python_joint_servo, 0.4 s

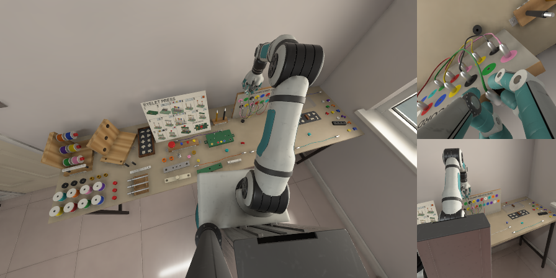R joints 13 41 79 1 58 -25, 686 -142 277, 4 1 -100, 98 19 4, 38, tips 0 28 100, 16 -5 146, 16 22 147, -16 21 147, -15 -5 147. Torso joints 789. Base. Camera 9 181 917, 48 -4 -88, -8 -100 0
arm.servo_j([0.232, 0.715, 1.378, 0.021, 1.010, -0.432])
arm.gripper.move(0.038)
arm.move_thumb(0.000, 0.028, 0.100)
arm.move_index(0.016, -0.005, 0.146)
arm.move_middle(0.016, 0.022, 0.147)
arm.move_ring(-0.016, 0.021, 0.147)
arm.move_little(-0.015, -0.005, 0.147)
torso.move(0.789)
base.move(0.000, 0.000, 0.000)

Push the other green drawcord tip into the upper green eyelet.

arm.servo_j([0.251, 0.666, 1.474, 0.083, 0.886, -0.514])
arm.move_thumb(0.000, 0.028, 0.101)
